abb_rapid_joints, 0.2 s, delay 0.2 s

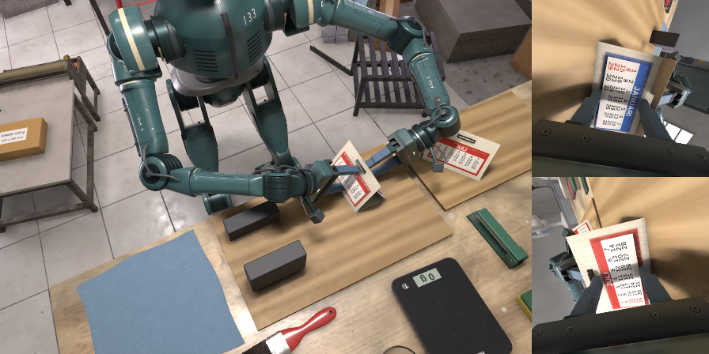R joints 56 9 -61 78 -88 52 -136, 485 164 61, -2 89 -45, 2 -45 -89, 59. L joints 48 59 -51 83 -48 73 -173, 484 234 58, 2 -89 -45, 1 -45 89, 60. Torso joints 293. Base. Camera 895 -174 908, -50 15 -85, 37 93 -5
T_ROB_R: MoveAbsJ [55.8,8.7,-60.5,78.4,-88.4,51.8,-135.6], vmax, fine, tool0;
T_ROB_R: g_MoveTo 59.4;
T_ROB_L: MoveAbsJ [48.3,59.4,-51.0,83.1,-47.7,73.3,-172.6], vmax, fine, tool0;
T_ROB_L: g_MoveTo 59.6;
Set_torso [293.0];
Set_base [0.0,0.0,0.0];

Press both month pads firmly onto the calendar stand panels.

T_ROB_R: MoveAbsJ [54.8,8.9,-60.0,78.3,-87.8,51.2,-137.2], vmax, fine, tool0;
T_ROB_R: g_MoveTo 53.8;
T_ROB_L: MoveAbsJ [45.8,58.3,-47.3,82.4,-48.9,74.7,-172.3], vmax, fine, tool0;
T_ROB_L: g_MoveTo 55.4;
Set_torso [291.6];
Set_base [0.2,0.0,0.0];
